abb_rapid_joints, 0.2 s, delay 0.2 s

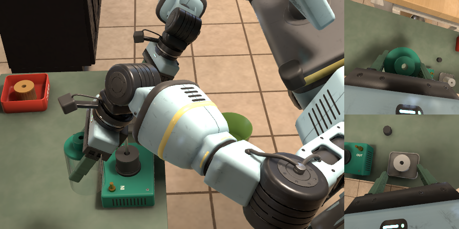R joints 111 49 -85 135 -128 83 73, 471 -149 892, 53 14 -84, 25 -97 0, 79. L joints -34 133 79 103 -98 75 55, 609 235 1053, 54 -2 -84, -5 -100 -1, 68. Torso joints 362. Base. Camera 505 934 1786, -8 -74 -67, -99 11 0
T_ROB_R: MoveAbsJ [110.5,48.7,-85.1,135.4,-127.9,82.5,72.9], vmax, fine, tool0;
T_ROB_R: g_MoveTo 79.0;
T_ROB_L: MoveAbsJ [-34.1,133.3,79.5,102.7,-97.5,74.9,54.6], vmax, fine, tool0;
T_ROB_L: g_MoveTo 68.4;
Set_torso [361.9];
Set_base [0.0,0.0,0.0];

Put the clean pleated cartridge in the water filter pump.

T_ROB_R: MoveAbsJ [108.3,47.5,-86.3,131.9,-130.8,80.3,71.7], vmax, fine, tool0;
T_ROB_R: g_MoveTo 73.0;
T_ROB_L: g_MoveTo 62.4;
Set_base [0.0,0.1,0.0];
